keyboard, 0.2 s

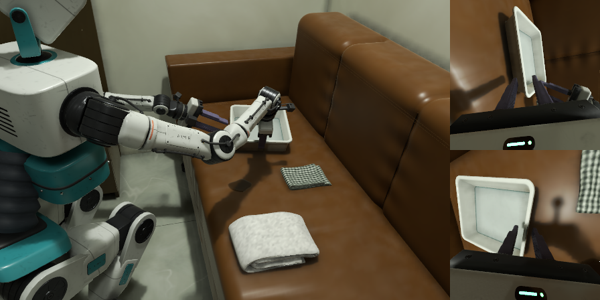R 151 768 1141, 0 92 40, -2 40 -92, 38. L -3 748 1207, 86 47 18, 48 -88 -1, 40. Camera 1236, 1 58 81, 100 -1 0

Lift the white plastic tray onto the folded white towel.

R> f14 w5 L> d16 f12 w3 x4
